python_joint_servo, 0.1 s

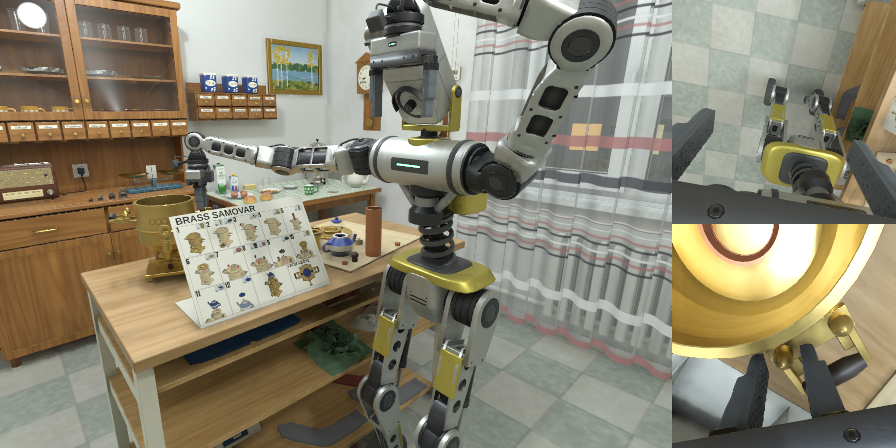R joints 69 70 -43 50 66 -106 12, 404 -639 234, 0 0 -100, -62 -78 0, 28. L joints 158 33 -112 94 146 -107 57, 307 147 528, 0 0 -100, 0 -100 0, 110. Torso joints 466. Base. Camera 854 654 524, -60 -76 -27, -78 62 -1
right.servo_j([1.205, 1.221, -0.745, 0.864, 1.156, -1.843, 0.207])
right.gripper.move(0.028)
left.servo_j([2.764, 0.581, -1.953, 1.633, 2.552, -1.863, 1.003])
left.gripper.move(0.110)
torso.move(0.466)
base.move(0.000, 0.000, 0.000)

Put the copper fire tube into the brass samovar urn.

right.servo_j([1.228, 1.243, -0.729, 0.955, 1.162, -1.897, 0.223])
left.servo_j([2.764, 0.582, -1.953, 1.633, 2.552, -1.863, 1.003])
